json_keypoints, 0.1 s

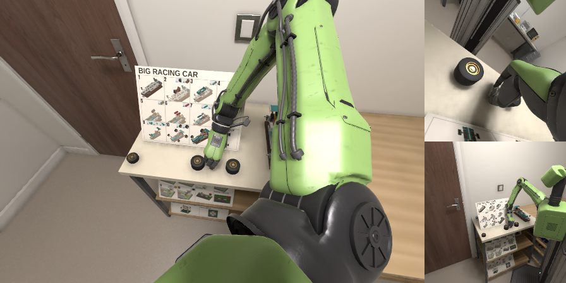R 354 -242 15, 14 11 -99, -59 81 1, 11, tips 15 30 124, 14 68 126, 7 44 71, -10 40 62. Base. Head -38 52. Camera 108 -45 550, 49 -38 -79, -61 -79 0
{"arm": {"points": [338.3, -254.9, 133.4, 363.8, -254.7, 15.1, 345.2, -229.5, 15.3], "thumb": [14.6, 29.8, 124.2], "index": [14.4, 68.4, 125.9], "middle": [6.7, 43.9, 70.6], "ring": [-10.2, 40.0, 62.3]}, "base": [0.0, 0.0, 0.000], "head": [-0.662, 0.909]}

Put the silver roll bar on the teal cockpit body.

{"arm": {"points": [339.0, -256.3, 129.2, 361.7, -252.4, 11.0, 349.9, -236.3, 11.0], "thumb": [15.5, 36.8, 122.6], "index": [16.2, 57.1, 123.5], "middle": [6.7, 43.9, 68.0], "ring": [-10.2, 40.0, 59.3]}}
